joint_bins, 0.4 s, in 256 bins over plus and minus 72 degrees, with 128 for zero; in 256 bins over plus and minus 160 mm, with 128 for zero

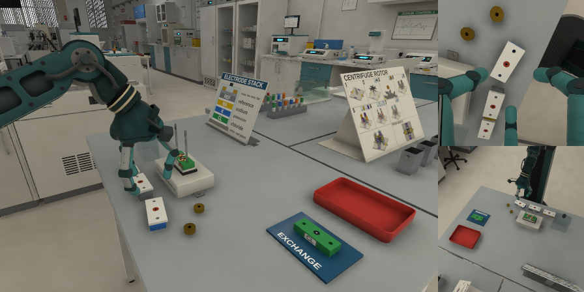R joints -14 -2 113 -16 -73 -157, 427 58 109, 2 0 -100, -99 16 -2, 70, tips 0 -44 153, 38 22 152, -37 21 152. Torso joints 835. Base. Camera 343 -419 385, 44 80 -41, 88 -48 0

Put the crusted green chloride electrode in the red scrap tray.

122 147 128 130 108 122 122 128 128 128 128 128 128 127 129 129 128 128 128 128
